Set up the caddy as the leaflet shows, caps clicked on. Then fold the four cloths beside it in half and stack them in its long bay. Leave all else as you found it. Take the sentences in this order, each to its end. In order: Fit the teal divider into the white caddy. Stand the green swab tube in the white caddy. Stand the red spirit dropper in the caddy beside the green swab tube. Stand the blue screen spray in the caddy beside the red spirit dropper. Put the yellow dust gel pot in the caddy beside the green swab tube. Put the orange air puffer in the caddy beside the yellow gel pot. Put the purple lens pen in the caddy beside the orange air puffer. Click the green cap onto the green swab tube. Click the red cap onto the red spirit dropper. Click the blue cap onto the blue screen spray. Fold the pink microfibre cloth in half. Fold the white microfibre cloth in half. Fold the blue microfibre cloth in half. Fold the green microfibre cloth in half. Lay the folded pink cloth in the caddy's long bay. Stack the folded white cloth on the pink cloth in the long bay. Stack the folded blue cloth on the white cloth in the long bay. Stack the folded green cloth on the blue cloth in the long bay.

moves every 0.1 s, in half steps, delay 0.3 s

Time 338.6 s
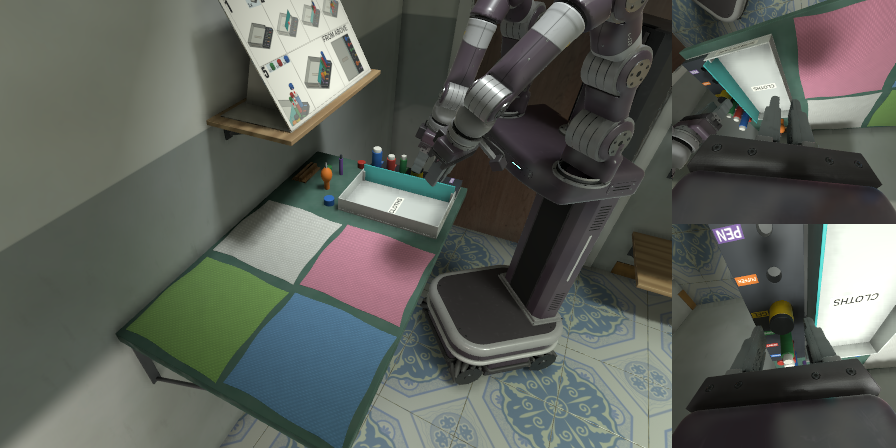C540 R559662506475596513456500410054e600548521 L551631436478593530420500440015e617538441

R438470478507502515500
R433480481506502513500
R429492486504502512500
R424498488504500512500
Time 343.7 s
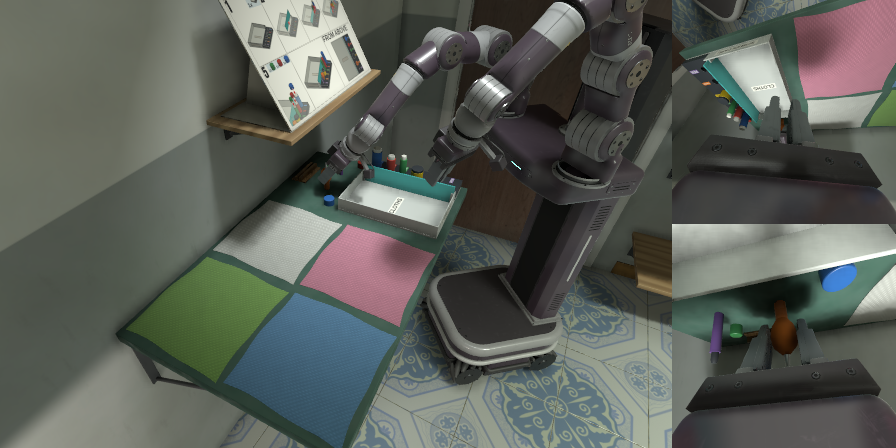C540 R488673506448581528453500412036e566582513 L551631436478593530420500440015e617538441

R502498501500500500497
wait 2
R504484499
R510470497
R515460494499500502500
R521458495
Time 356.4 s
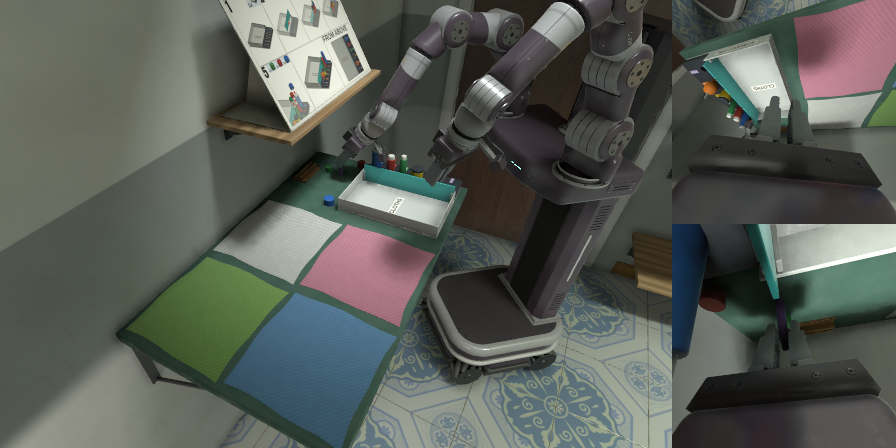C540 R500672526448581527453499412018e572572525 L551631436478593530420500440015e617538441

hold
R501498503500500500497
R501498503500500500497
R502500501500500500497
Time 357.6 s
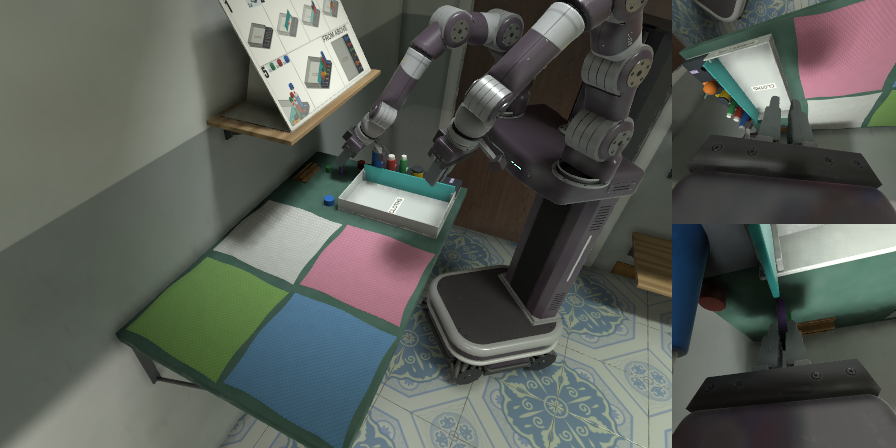C540 R500672527448581527453500412012e572572525 L551631436478593530420500440015e617538441

R516450465
R523452451502500501500e521466476 Le498502499
R529456442
R534464444
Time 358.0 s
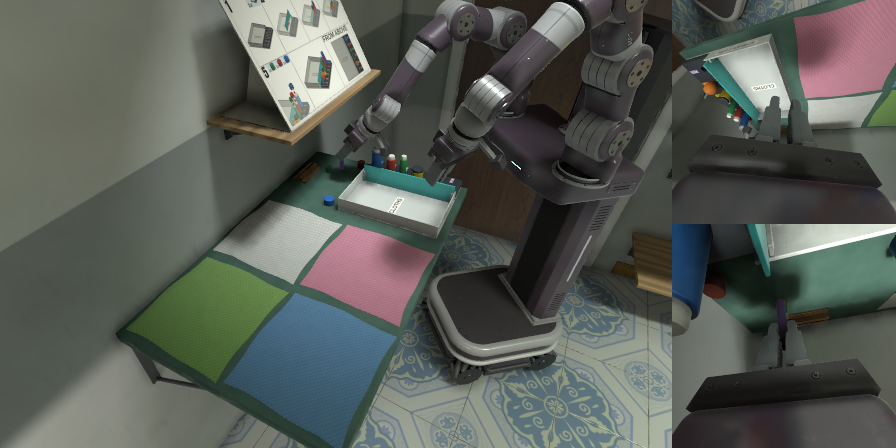C540 R500664524446580528453500412012e575567524 L551631436478593530420500440015e617538441

R544472447499502502500
R551478452
R557482456499502497500
R564486461
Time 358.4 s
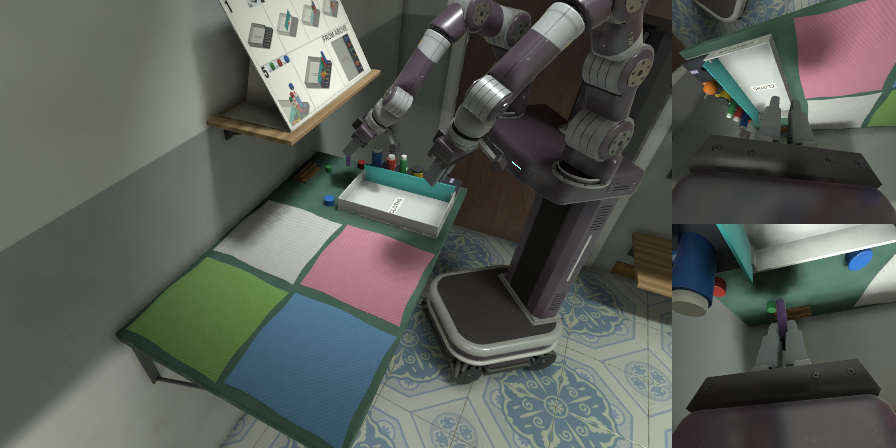C540 R506655513446579529453500412012e581560519 L551631436478593530420500440015e617538441

R566490463499502497500
R566492462499502497500
R568492462499502497500
R569492465499504496500
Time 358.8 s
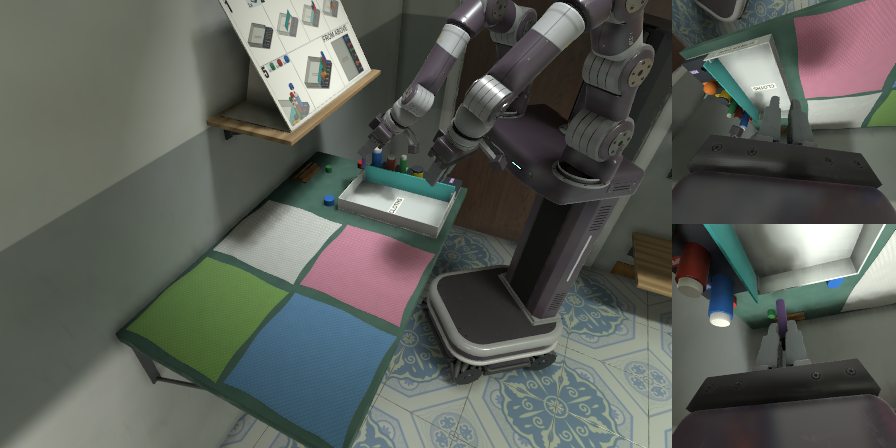C540 R518651503446579529452500412012e589556515 L551631436478593530420500440015e617538441

R570492469498504495500
R572494474497504497500
R575496479497506497500
R577500484498508495500
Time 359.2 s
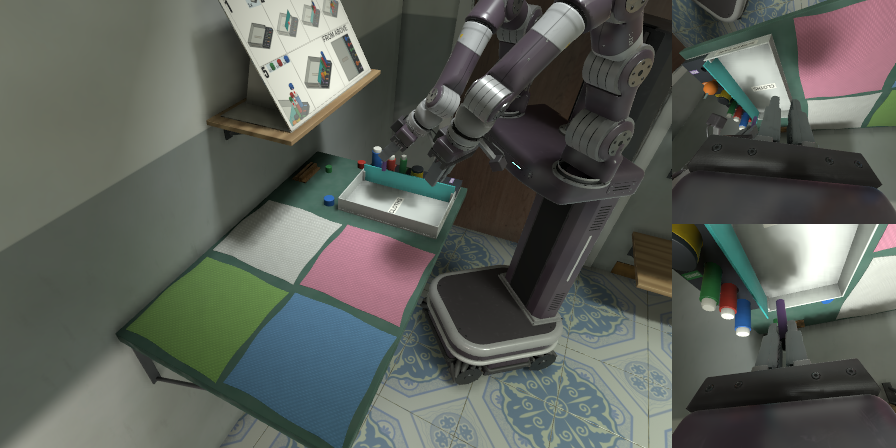C540 R532649495448580530450500413012e597553512 L551631436478593530420500440015e617538441

R579500487498508495500
R578500489499508496500
R579502491499508496500
R579504493497508497500
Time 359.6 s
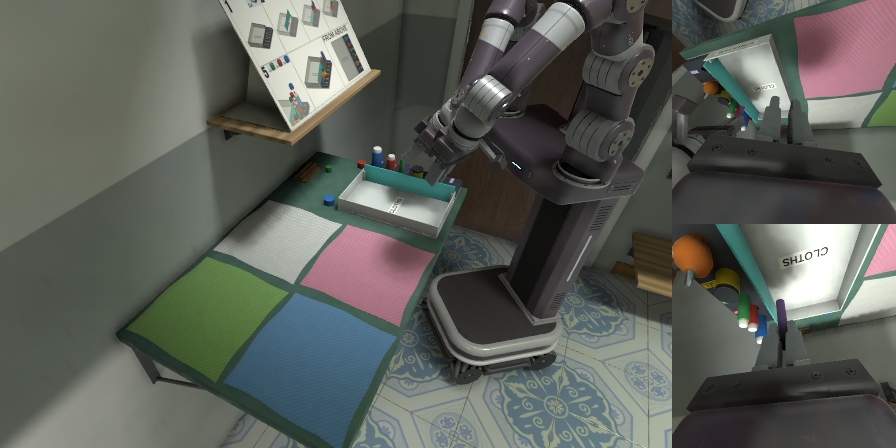C540 R547649490451582530447499415012e604551511 L551631436478593530420500440015e617538441

R576508501497508497500
R572512512499510497500
R565522525503514499500
R557528532502514501500
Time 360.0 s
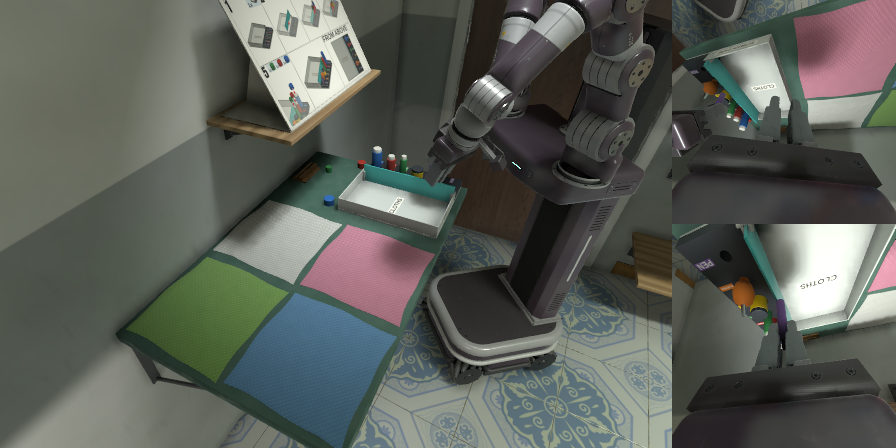C540 R566649488454583532442499419012e613548510 L551631436478593530420500440015e617538441

R541538529501510503500
R523542521503504503500
R510540514503502503500
R503532510
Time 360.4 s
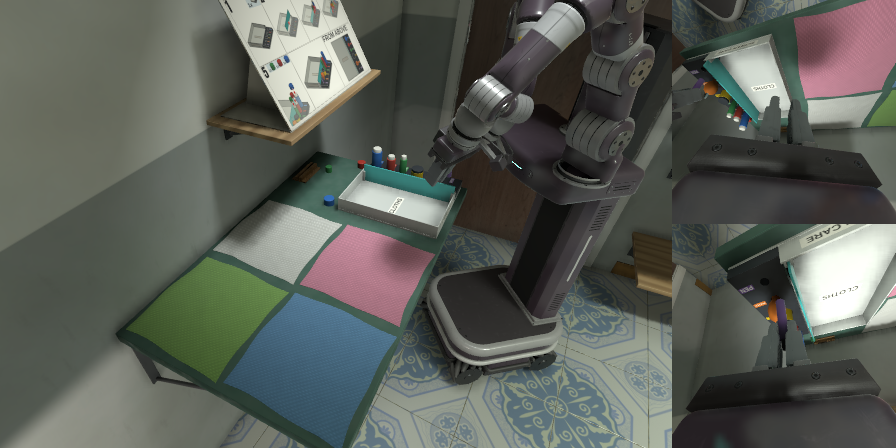C540 R578654493457582536435500424012e617550509 L551631436478593530420500440015e617538441

R502518505502500501500
R501506503
hold
hold
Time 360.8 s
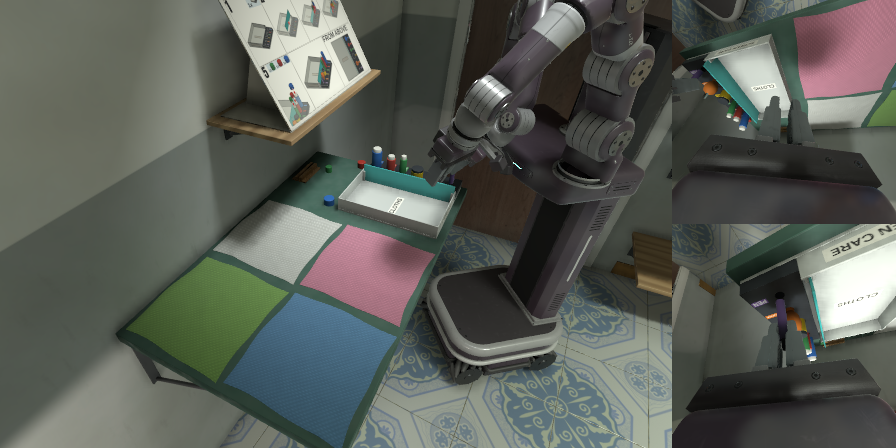C540 R580661495456581539434500425012e617554505 L551631436478593530420500440015e617538441

hold
R497500501
R495504502
R497506503
R501506503
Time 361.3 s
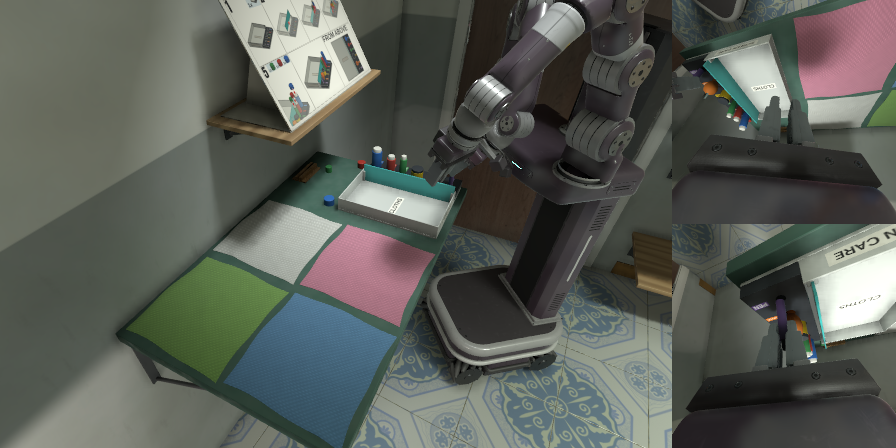C540 R580662495456581539434500425012e616555504 L551631436478593530420500440015e617538441

R502504501
R502504501
R501504503
R501504503
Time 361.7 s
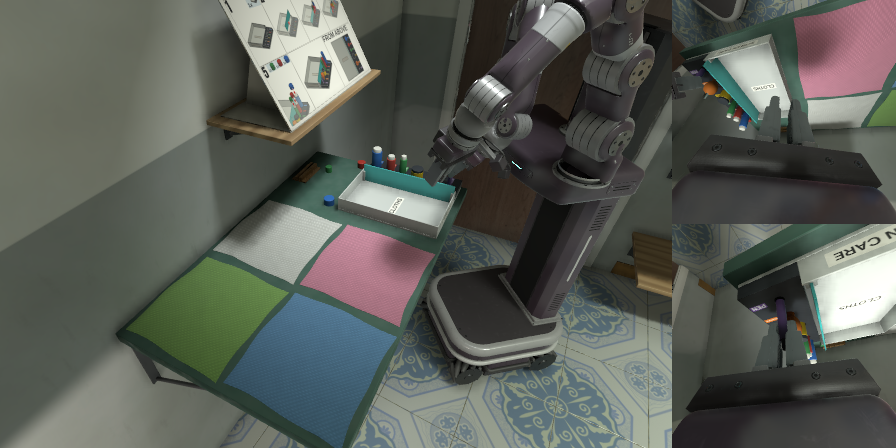C540 R580664496456581539434501425012e616556503 L551631436478593530420500440015e617538441

R501506503
R502506501
R502506501
R502508501
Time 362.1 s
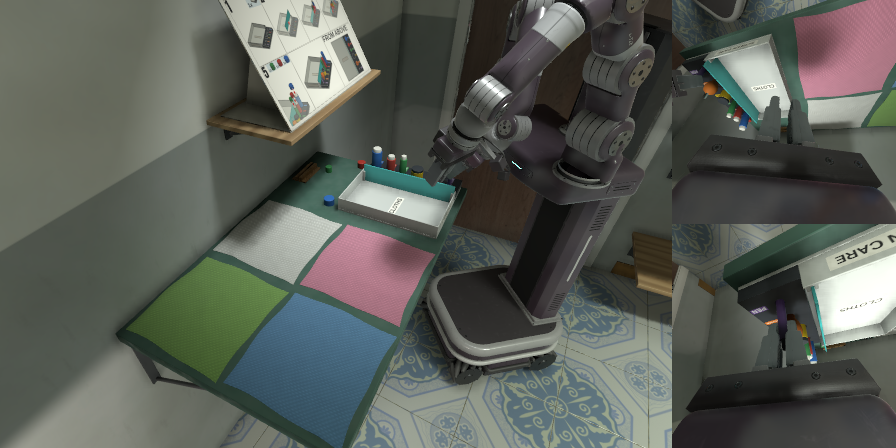C540 R580665496456581539434501425012e615557502 L551631436478593530420500440015e617538441

R499508502
R499508502
R501508503
R501508503
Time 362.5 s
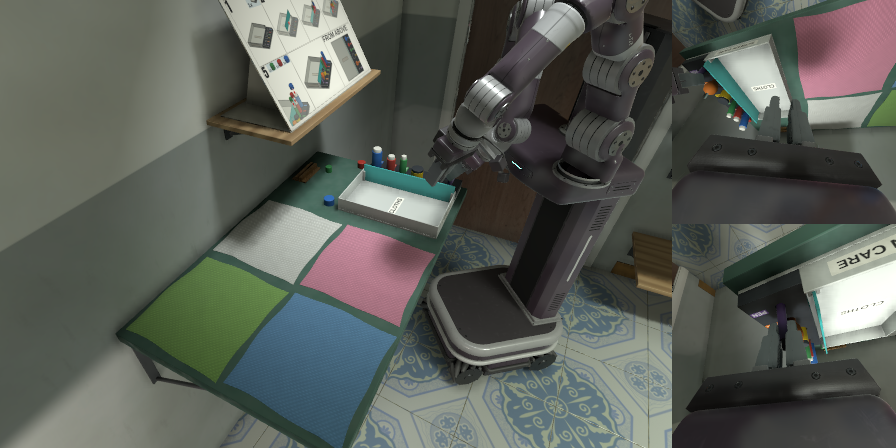C540 R580667496456581539434501425012e615558502 L551631436478593530420500440015e617538441

R502506501
R502504501
R501504503
R501504503
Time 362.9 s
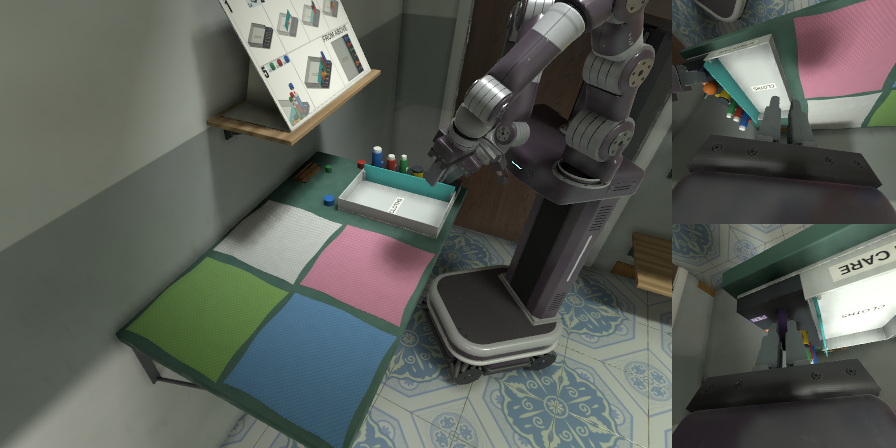C540 R579669496456581539434501425012e615559500 L551631436478593530420500440015e617538441

R501504503
R501498503
hold
hold
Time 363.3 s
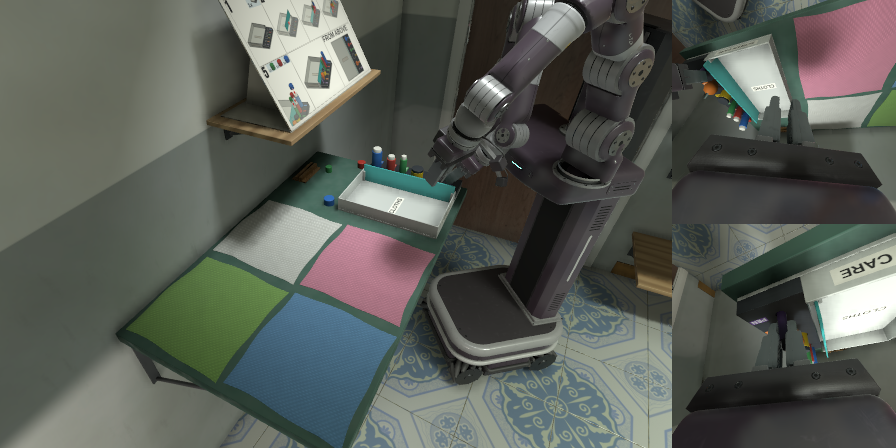C540 R579670496456581539434500425012e615560500 L551631436478593530420500440015e617538441

hold
hold
hold
R502500501499500502522
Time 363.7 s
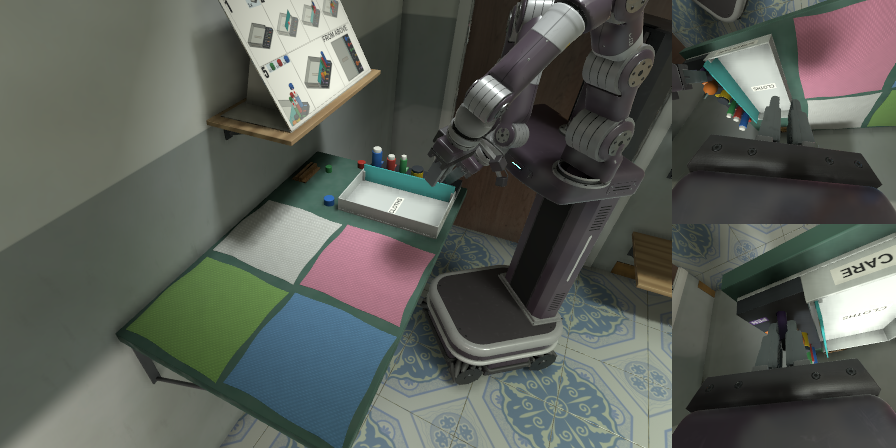C540 R579670496456581539434501425012e615560500 L551631436478593530420500440015e617538441

hold
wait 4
R502484501499500497500
R504466499497500497500
R507452498497500497500
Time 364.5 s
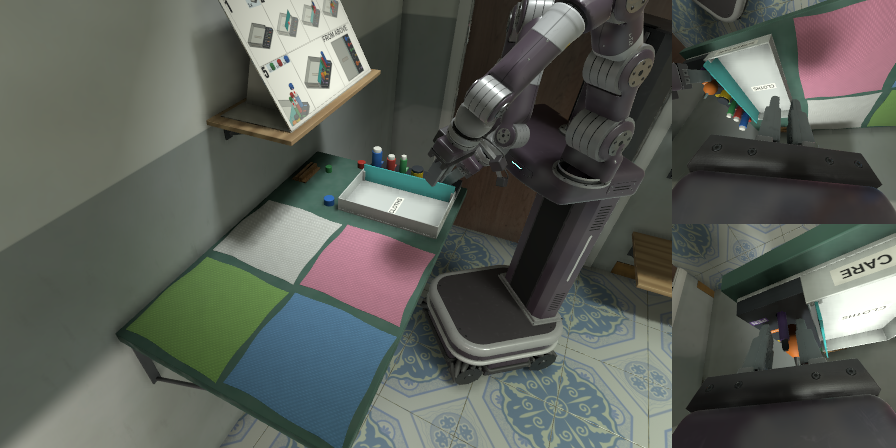C540 R580670496455580539434500425034e615560500 L551631436478593530420500440015e617538441

R503442497497500497500
R493440491498500495500
R477446486496500494500
R458454481496500494500
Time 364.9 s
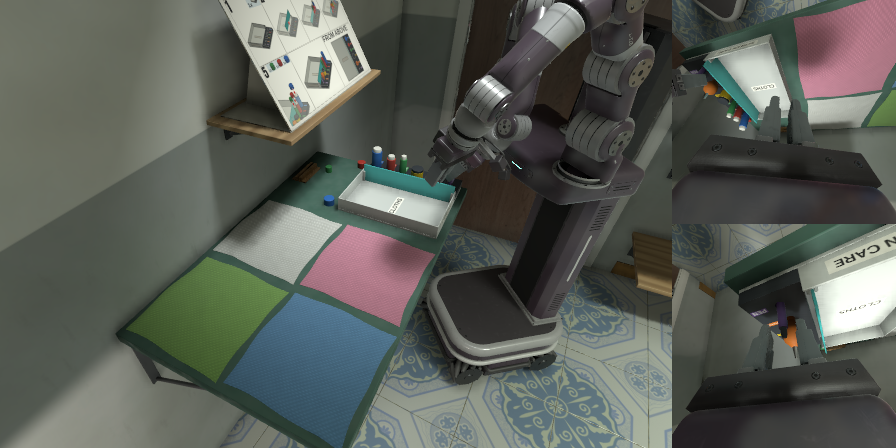C540 R580662495457582537434500425034e617553506 L551631436478593530420500440015e617538441

R442466478496498494500
R433478481495498496500
R426488487
R425498497
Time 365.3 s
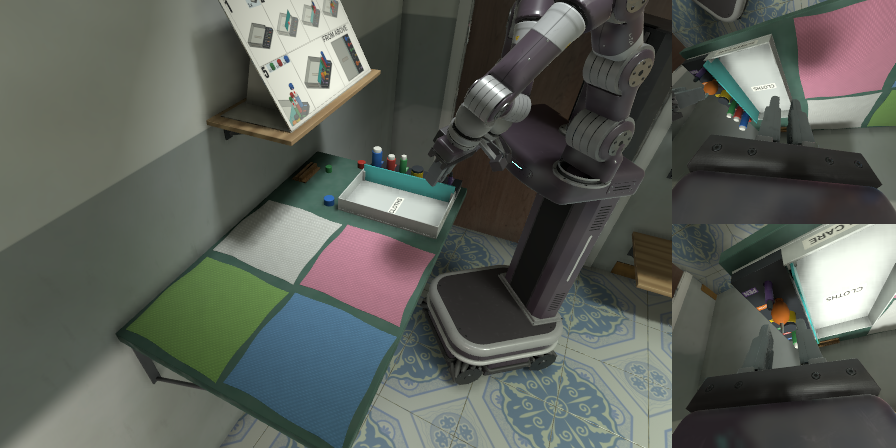C540 R574651491461585534435500424034e614548511 L551631436478593530420500440015e617538441

R422506505501500503500
R420512510502500505500
R421514513504500506500
R422514511502500505500
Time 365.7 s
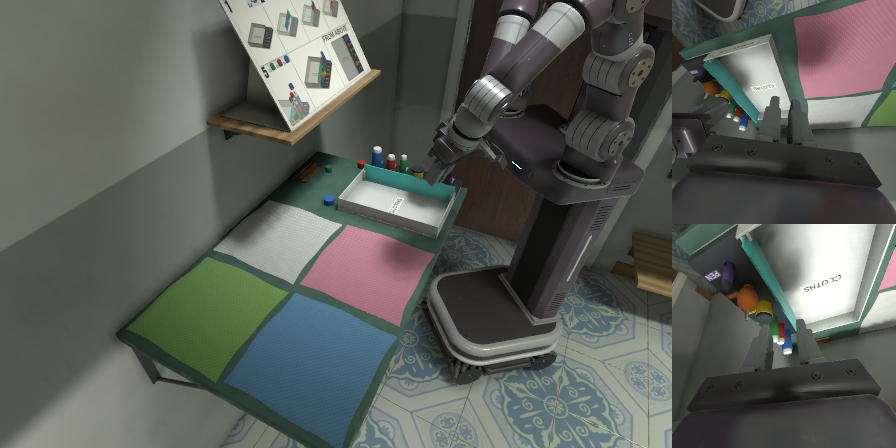C540 R560650488462587533435500424034e608550510 L551631436478593530420500440015e617538441

R421514513502500505500
R422514517502500505500
R424516522502500505500
R430516531504500508500
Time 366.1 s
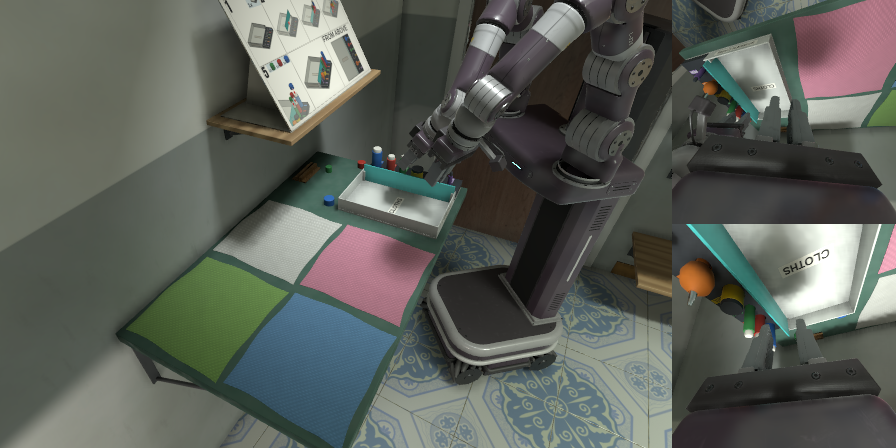C540 R543652490461585535435501424034e598555508 L551631436478593530420500440015e617538441

R433514540504498508500
R435512547504498508500
R437514552504498508500
R439516555504498508500
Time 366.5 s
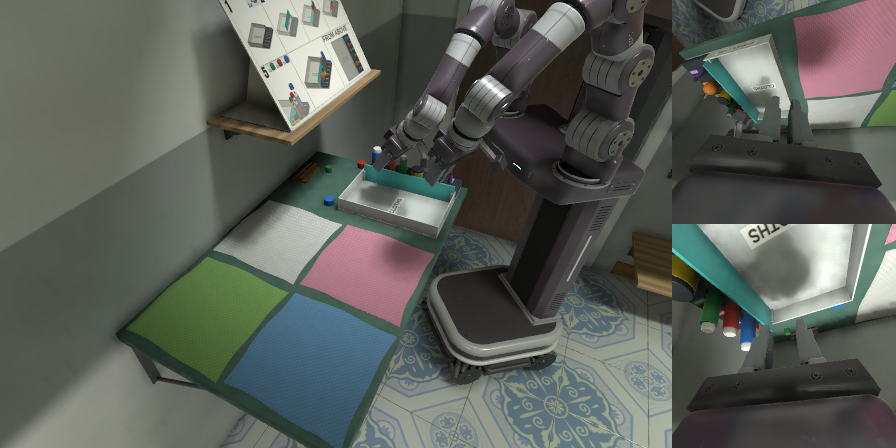C540 R526656495459583537434501425034e589561508 L551631436478593530420500440015e617538441

R439516555506498506500
R443518554504498506500
R449524556502500505500
R457532557
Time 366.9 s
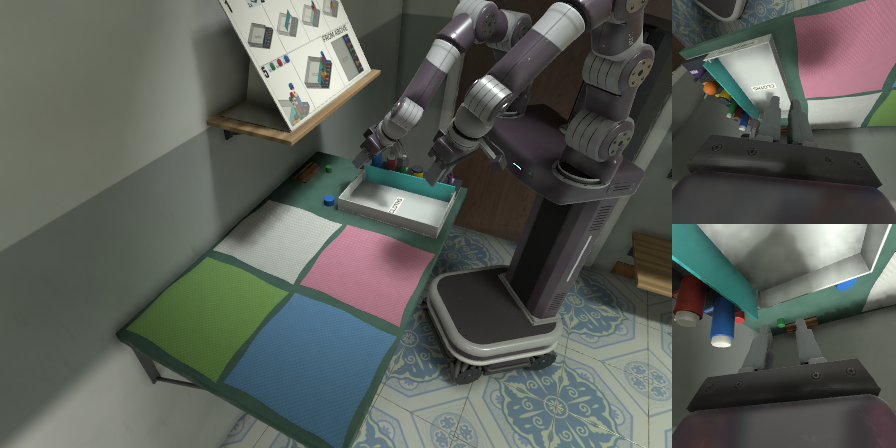C540 R512659505455580539435500424034e581565511 L551631436478593530420500440015e617538441

R463538557498500499500
R466538554
R473536548498498499500
R480530540
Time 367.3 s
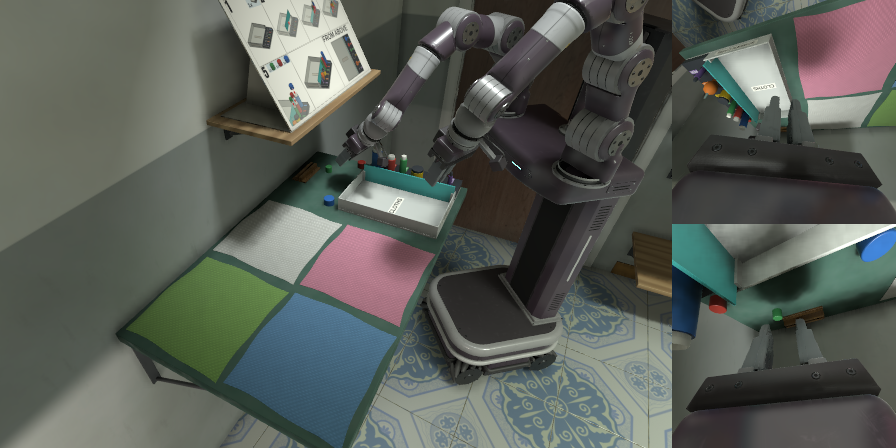C540 R501664517453578541435500424034e573571516 L551631436478593530420500440015e617538441

R486522529498500499500
R492512516
hold
hold
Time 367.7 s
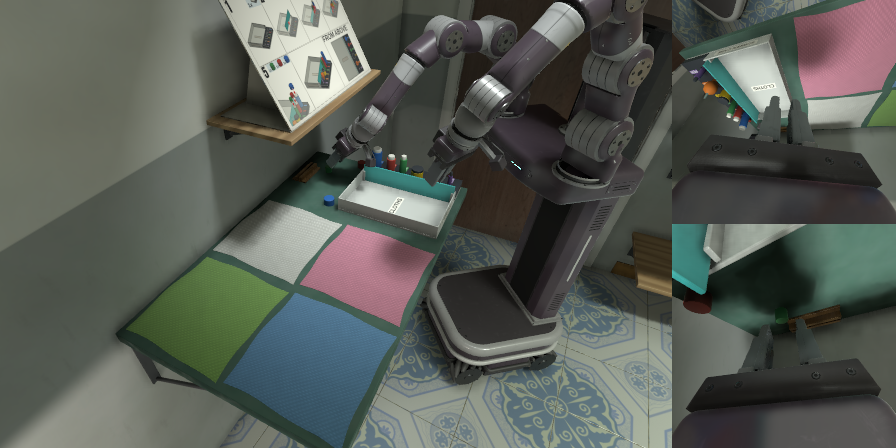C540 R494672528454579539435500424034e567578522 L551631436478593530420500440015e617538441

hold
hold
hold
R501502503
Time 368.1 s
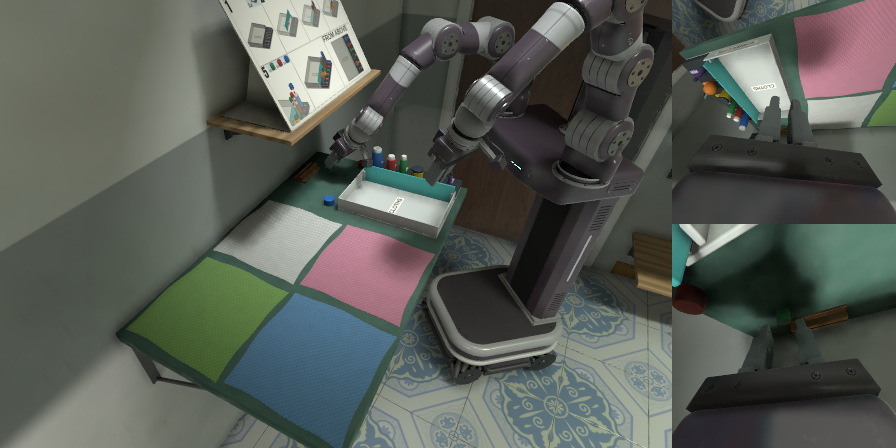C540 R493674529454580539435500424034e566578523 L551631436478593530420500440015e617538441

R499504504
R496506505
R496506505
R498508506
R498508506
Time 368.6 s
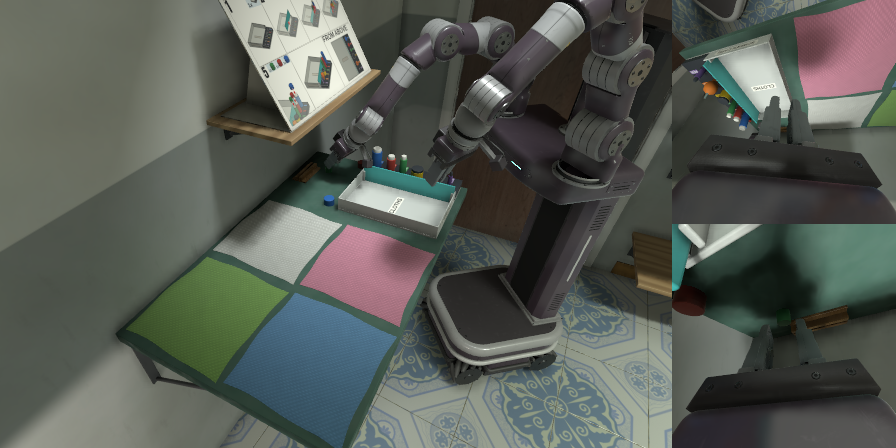C540 R493674529454580539435500424034e566579523 L551631436478593530420500440015e617538441

R498508506502498501500
R496508505
R496508505
R496506505
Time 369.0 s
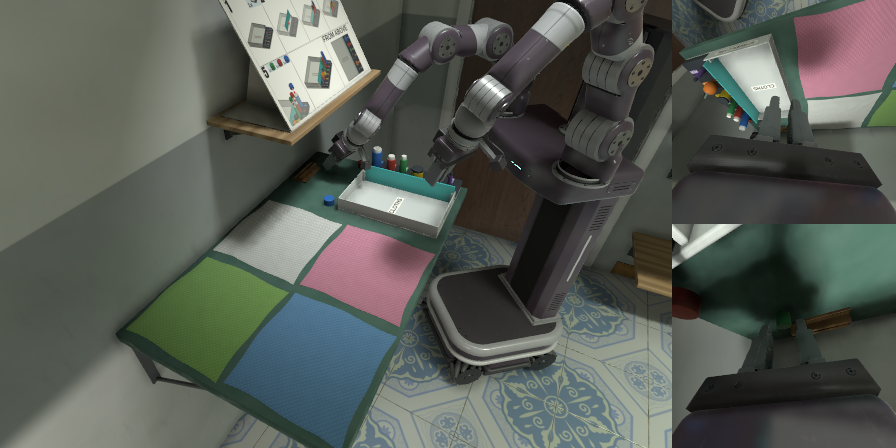C540 R492676530454580539435500424034e565581523 L551631436478593530420500440015e617538441

R498506506
R499508504
R497508503
R496506505
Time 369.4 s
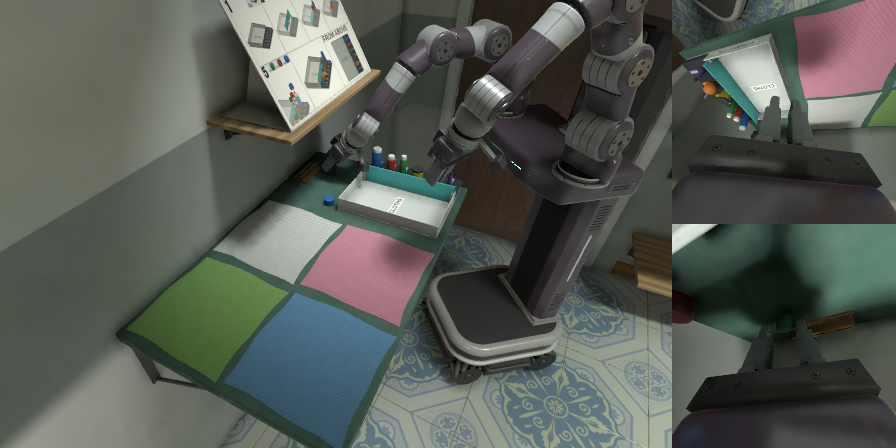C540 R491678531454579539436501423034e564583523 L551631436478593530420500440015e617538441

R499504504499500502500
hold
R502498501
hold
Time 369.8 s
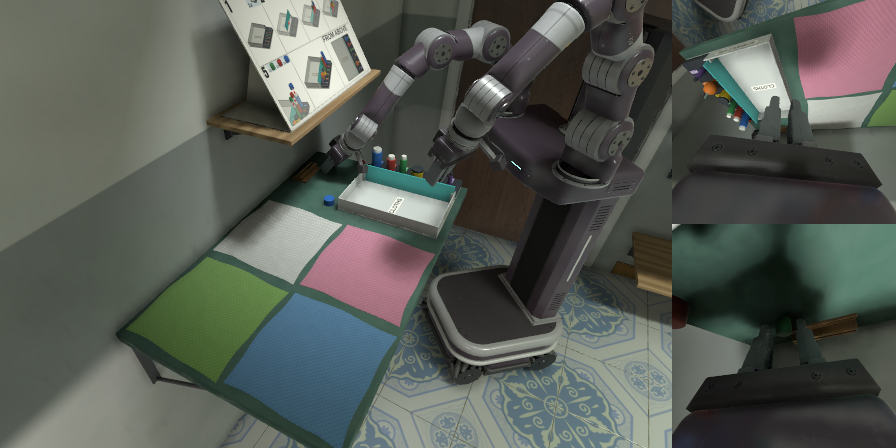C540 R490680532454579539436501423034e563584524 L551631436478593530420500440015e617538441

hold
R502498501500500500492
hold
R502498501500500500492
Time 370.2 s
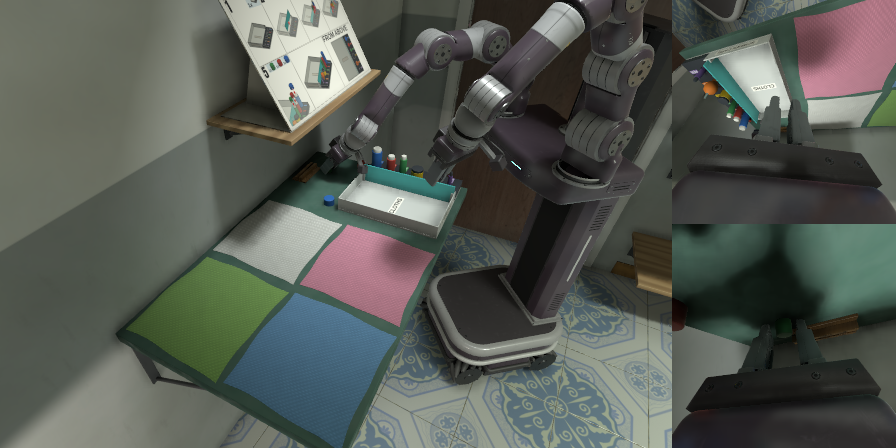C540 R490681532453579539436500423034e563585524 L551631436478593530420500440015e617538441

hold
R502498501500500500492
hold
hold
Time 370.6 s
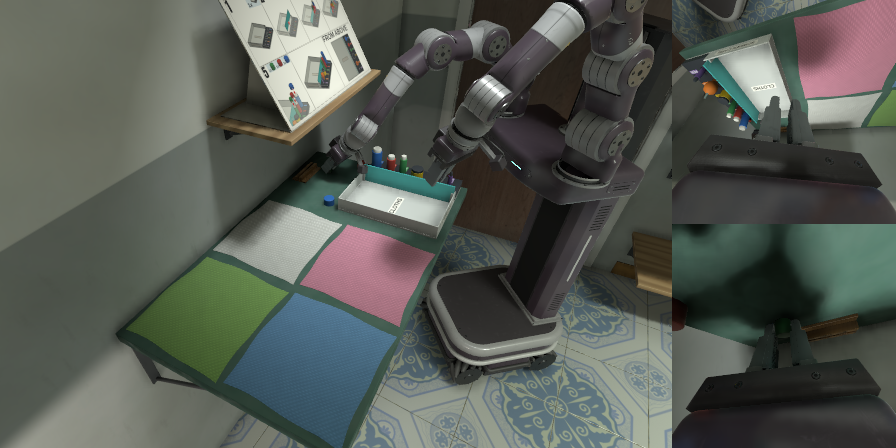C540 R490680532453579539436500423021e563585524 L551631436478593530420500440015e617538441

hold
R506488496
R511476491
R518466485501500503500
R522460480
R527458476501500503500
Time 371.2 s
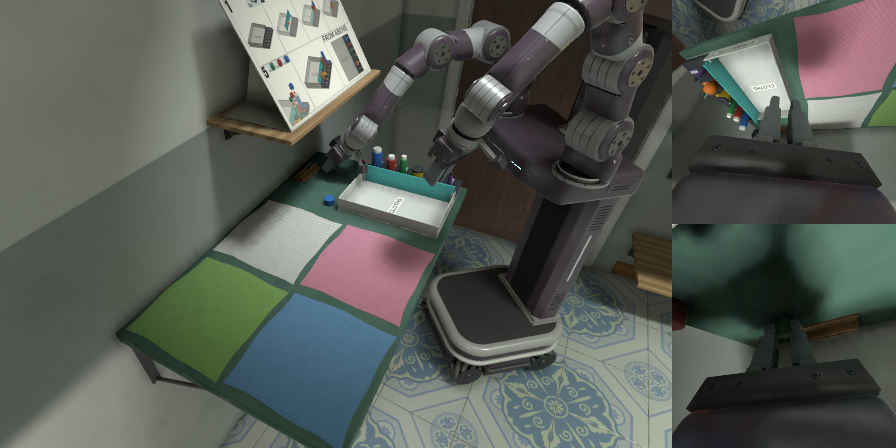C540 R490680532453579539436500423021e564584524 L551631436478593530420500440015e617538441

R532456469
R535456459502498501500
R537458454
R539462454500498500500
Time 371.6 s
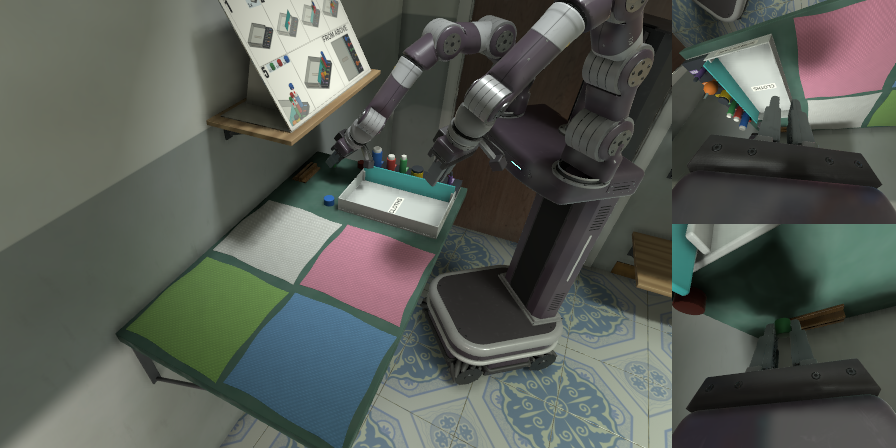C540 R494672527452578540436500423021e568577522 L551631436478593530420500440015e617538441

R540466457498498499500
R543468460499496497500
R547470463501496498500
R553472470501494498500
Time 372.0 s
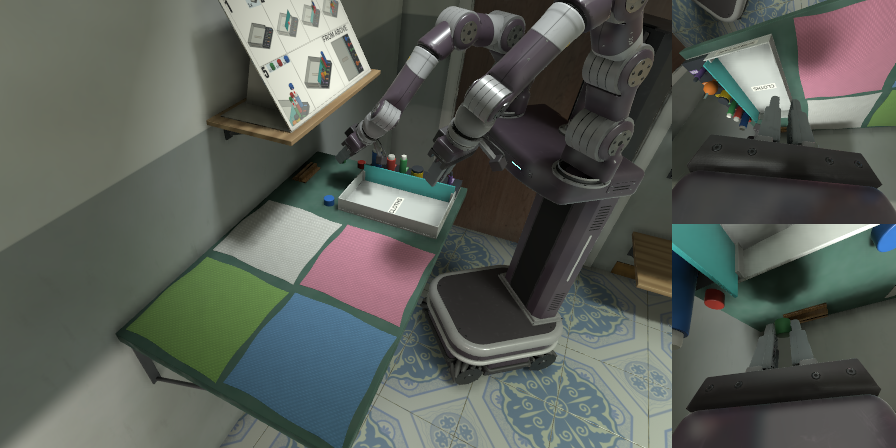C540 R502663518450577539437500422021e575570517 L551631436478593530420500440015e617538441

R556476473499492497500e534462493 Le498502499
R559476476497492497500
R561478477499492497500
R561480483499492497500
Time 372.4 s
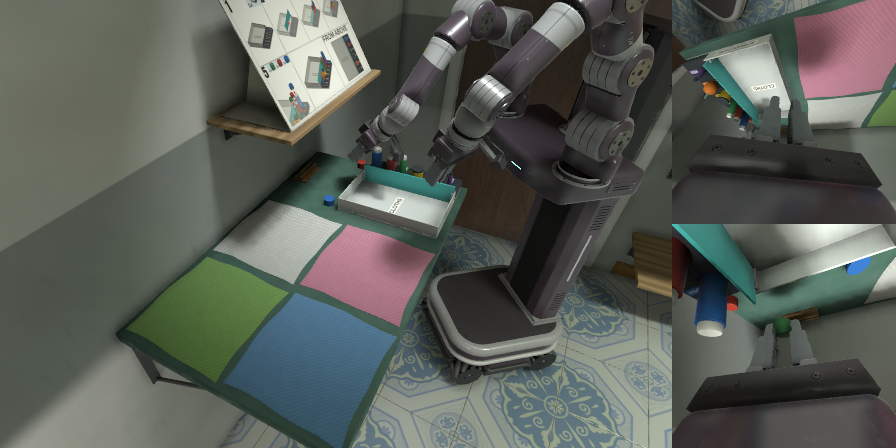C540 R511657510449578538440500420021e583563515 L551631436478593530420500440015e617538441

R560484491499492497500
R561488502499494497500
R564490512500494500500
R569496522500494500500
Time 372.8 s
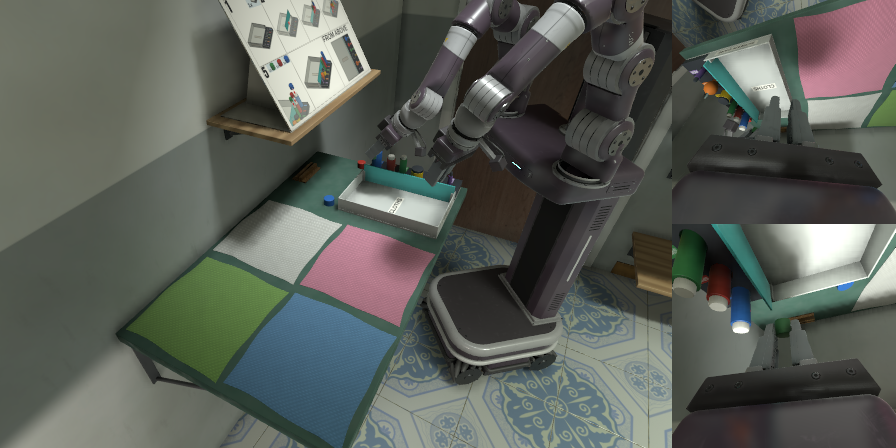C540 R524652505448579533446499416021e591556515 L551631436478593530420500440015e617538441

R570500529501494498500
R556506528501494498500
R538510524
R525514519
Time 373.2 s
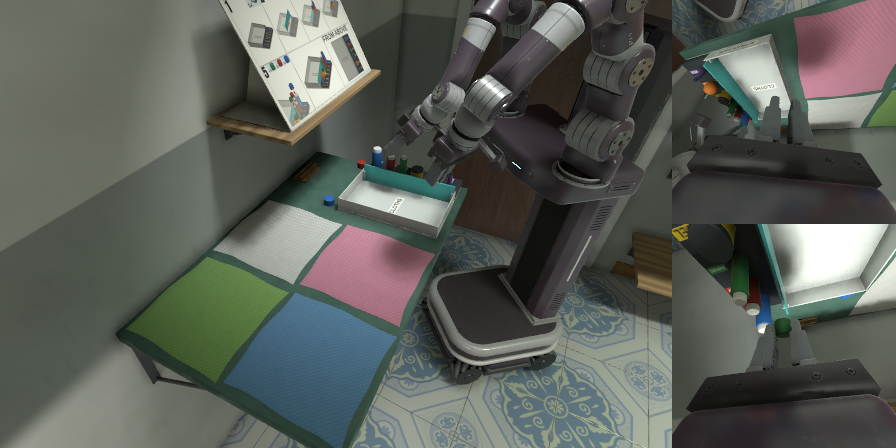C540 R539650508446579530451499413021e603549520 L551631436478593530420500440015e617538441

R516516516
R507512509
hold
R501498503500498500500
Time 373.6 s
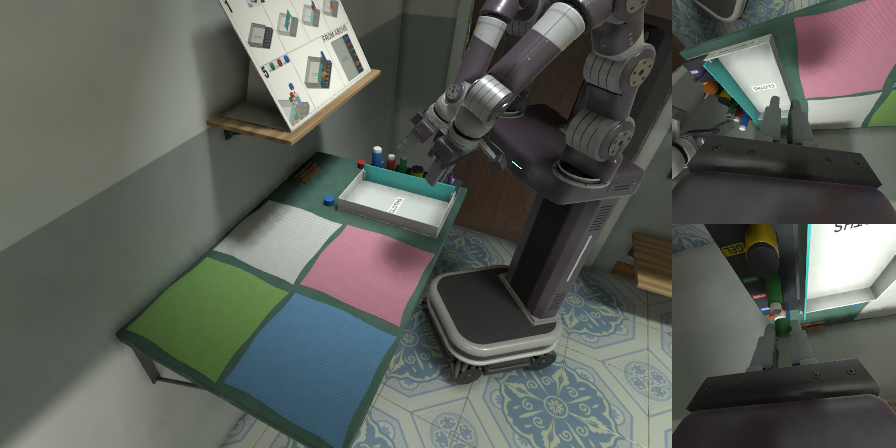C540 R546652512446579529453500412021e606549522 L551631436478593530420500440015e617538441

hold
hold
R502500501
R504502499
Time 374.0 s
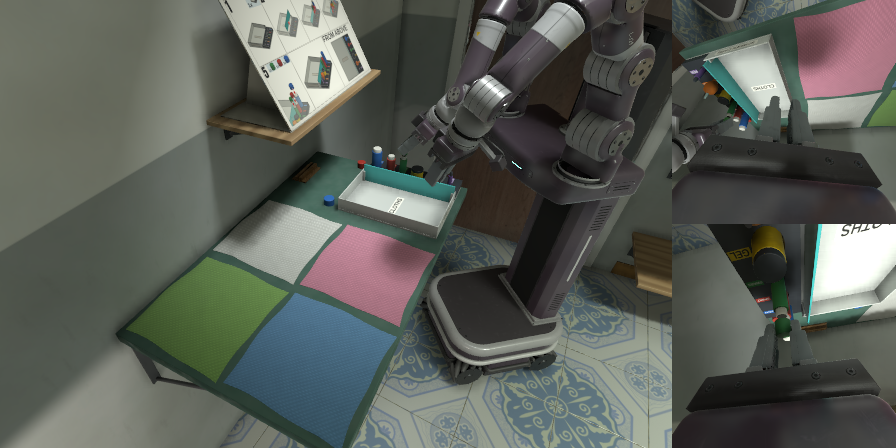C540 R547654513446579528453500412021e606550522 L551631436478593530420500440015e617538441

R504502499
R502502501
R502504501
R502504501
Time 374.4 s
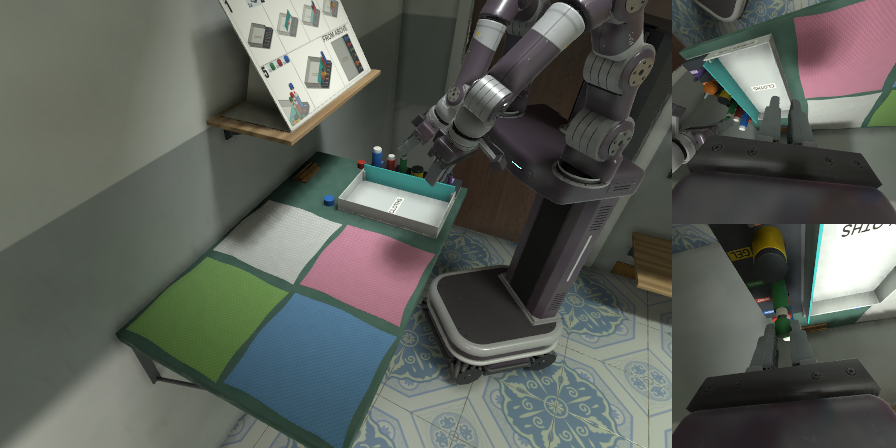C540 R547654513446579528453500412021e606550522 L551631436478593530420500440015e617538441

R502504501
R502504501
R502504501
R502504501
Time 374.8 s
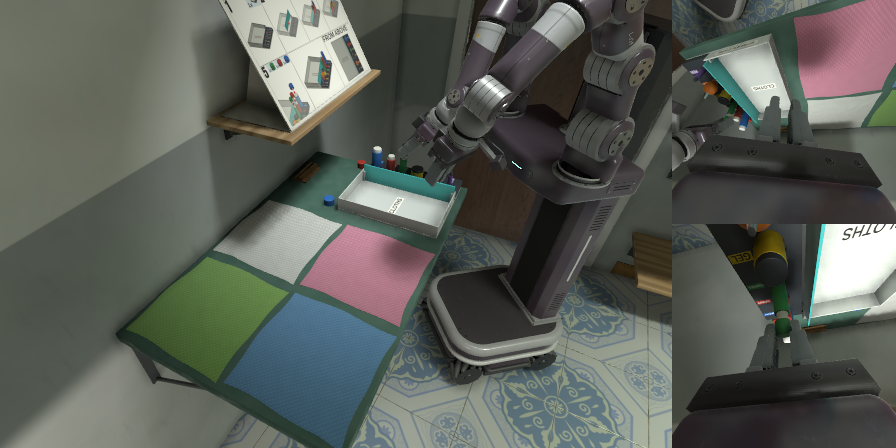C540 R547655513446579528453500412021e605550522 L551631436478593530420500440015e617538441

R501504503
R501504503
R502504501
R502504501
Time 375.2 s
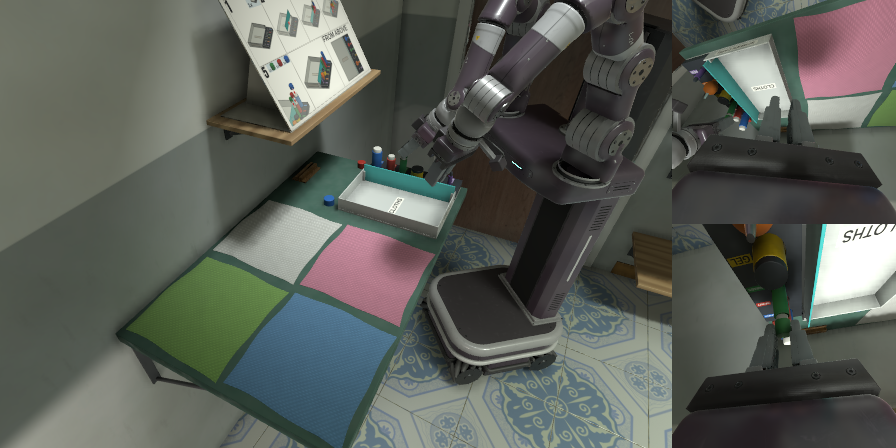C540 R547656513446579528453500412021e605551521 L551631436478593530420500440015e617538441

R502504501
R502504501
R502504501
R501508503
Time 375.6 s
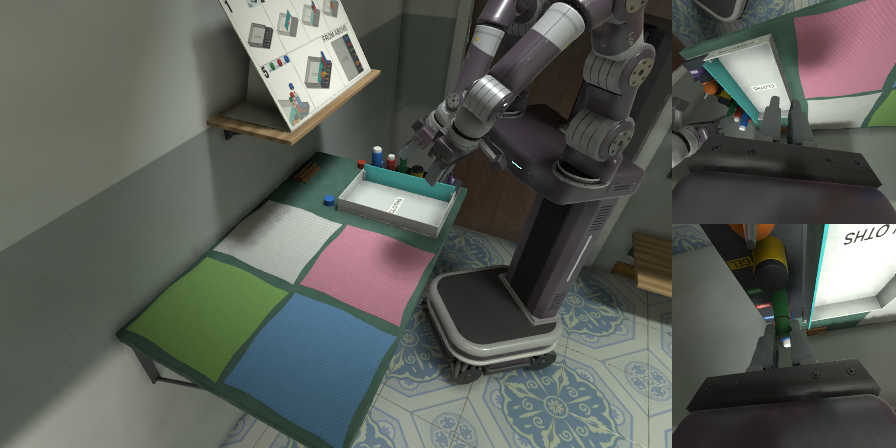C540 R547658513446579528453500412021e604552521 L551631436478593530420500440015e617538441

R502498501
hold
R499500502
hold
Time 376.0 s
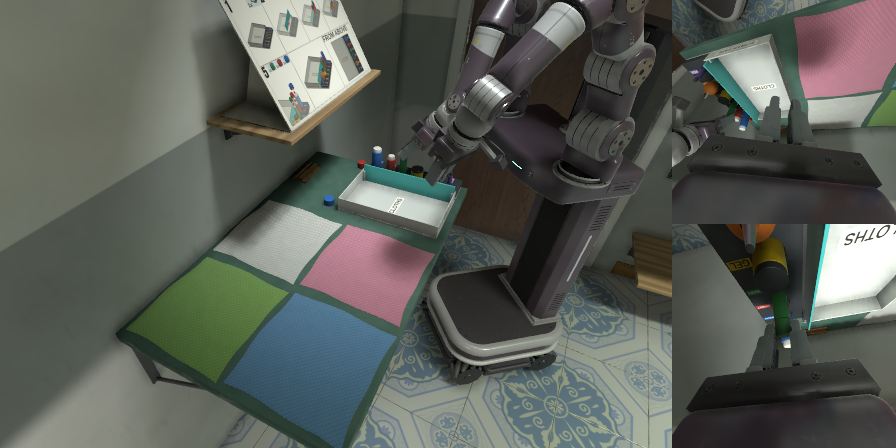C540 R547658513446579529453500412021e604552520 L551631436478593530420500440015e617538441

hold
hold
R501500503500500500490
hold
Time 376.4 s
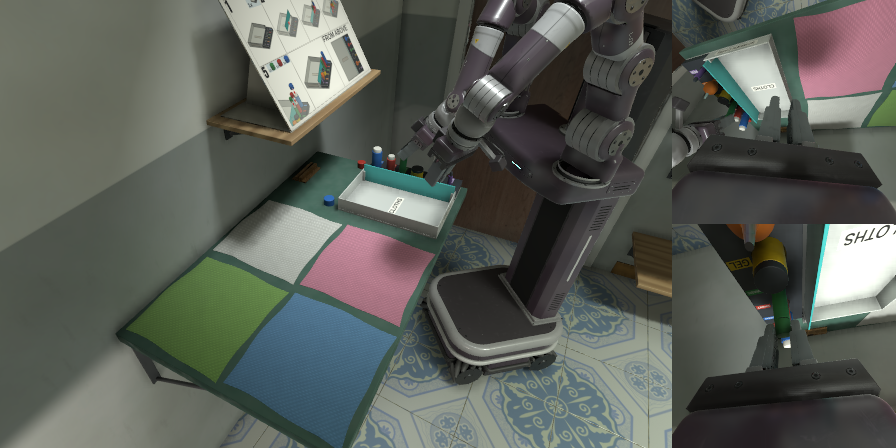C540 R547658513446579528453500412021e604552521 L551631436478593530420500440015e617538441

R502502501
R502504501
R501504503
R501506503
hold
R501508503
R501510503
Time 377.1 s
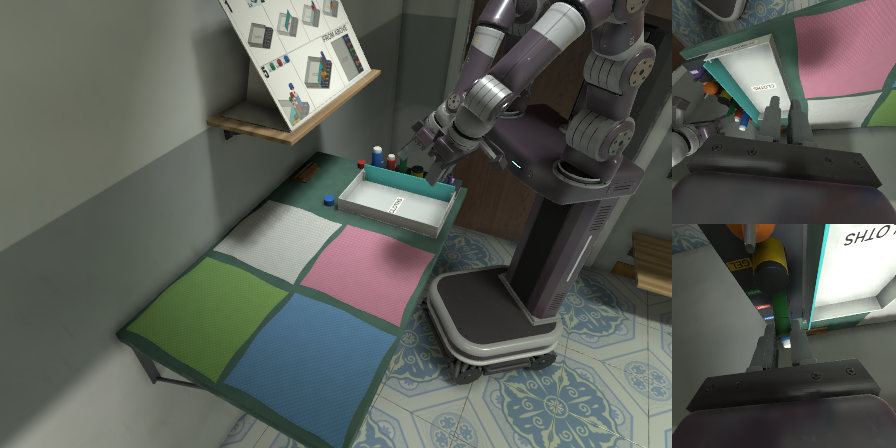C540 R547658513446579529453500412021e604553520 L551631436478593530420500440015e617538441

R501512504
hold
R499514504
R499516504
hold
R499518504
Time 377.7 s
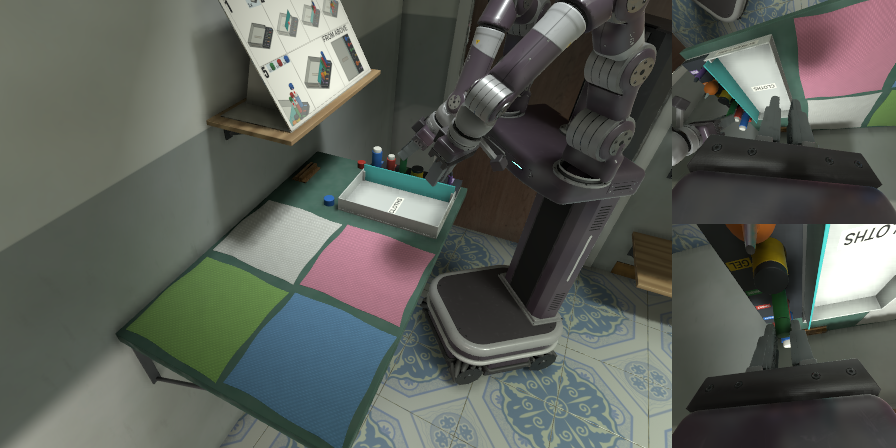C540 R547658513445579529453500412021e604553520 L552631436478593530420500440015e617538441

hold
hold
R499512502
R501508503
R501504503
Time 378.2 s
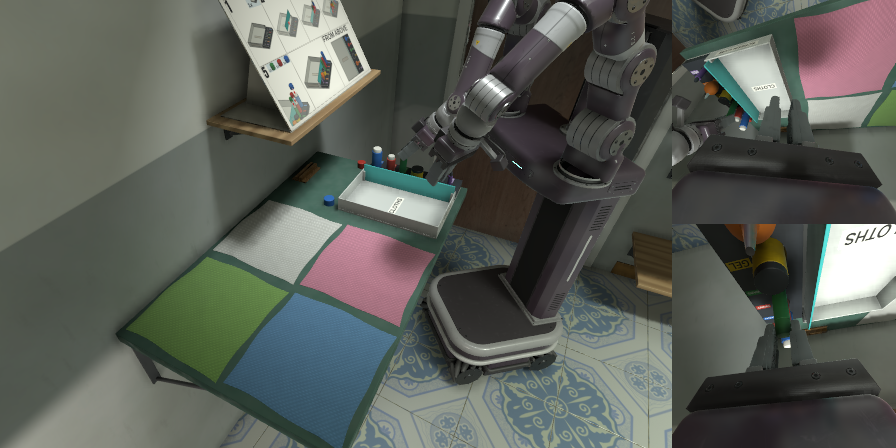C540 R547658513445579529453500412021e604553520 L552631436478593530420500440015e617538441

R501500503
R502496501
R502492501
hold
